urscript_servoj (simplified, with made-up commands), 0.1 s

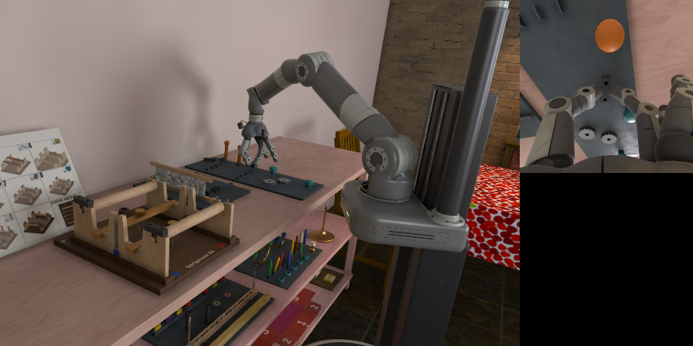R joints 46 52 -13 66 -9 74 54, 476 -559 53, 0 0 -100, -70 -72 0, 10, tips 0 -19 175, 30 113 167, 0 14 178, -30 112 167. Torso joints 720. Base. Camera 374 1137 543, 4 -95 -30, -99 -7 9
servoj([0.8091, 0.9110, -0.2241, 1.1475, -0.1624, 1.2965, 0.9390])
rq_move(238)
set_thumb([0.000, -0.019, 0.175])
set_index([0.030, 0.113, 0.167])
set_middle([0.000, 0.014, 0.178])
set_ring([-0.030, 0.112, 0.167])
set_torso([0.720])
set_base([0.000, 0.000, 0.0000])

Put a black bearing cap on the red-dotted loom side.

servoj([0.7538, 0.8029, -0.2315, 1.2827, -0.1619, 1.2668, 0.9657])
rq_move(255)
set_thumb([0.000, 0.008, 0.162])
set_index([0.030, 0.105, 0.172])
set_middle([0.000, -0.027, 0.153])
set_ring([-0.030, 0.104, 0.172])
set_base([0.000, 0.000, 0.0004])
